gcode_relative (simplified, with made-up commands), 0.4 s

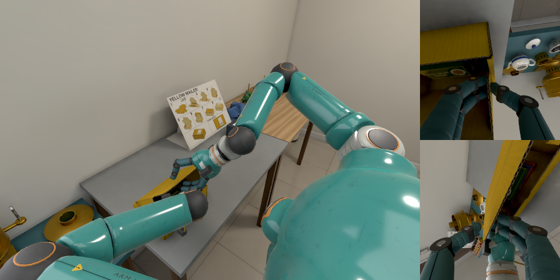R 458 17 224, 61 37 -70, -60 -36 -72, 29, tips 0 -24 145, 12 23 147, -12 23 147. L 512 89 111, 74 2 -67, 9 99 13, 0, tips 0 7 143, 12 -9 146, -12 -6 144. Base. Camera 91 332 679, 53 -65 -54, -77 -64 2

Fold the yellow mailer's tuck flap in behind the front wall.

T1 G91 G1 X1.7 Y0.4 Z-1.3
T2 G91 G1 X-0.7 Y-2.9 Z0.0 A-0.1 B0.4 C0.6 S0.0
T2 M100 (thumb) 0.0 18.7 10.4
T2 M100 (index) 0.0 -24.3 13.1
T2 M100 (middle) 0.0 -11.3 3.3
